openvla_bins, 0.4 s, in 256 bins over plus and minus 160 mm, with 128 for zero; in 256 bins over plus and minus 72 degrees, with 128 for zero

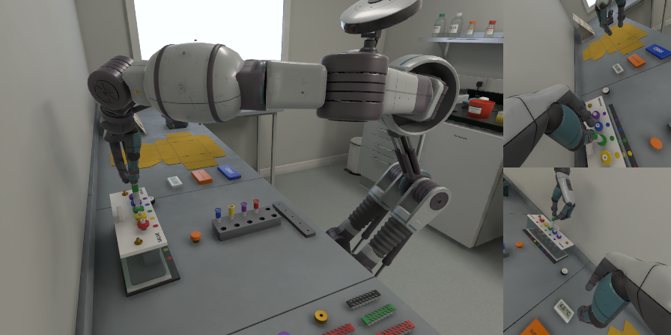R -272 -166 1120, -1 92 40, -72 27 -64, 21, tips 21 29 153, 22 87 155, 9 55 93. L -301 20 754, 8 96 28, 63 17 -76, 3, tips 21 -46 153, 34 -70 154, 9 -70 154. Base. Camera 544, 1 -92 -40

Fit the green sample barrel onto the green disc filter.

128 128 128 128 128 128 46 128 128 128 128 128 128 128 128 128 127 133 130 128 128 128 8 128 129 128 128 128 128 128 128 128 128 128 128
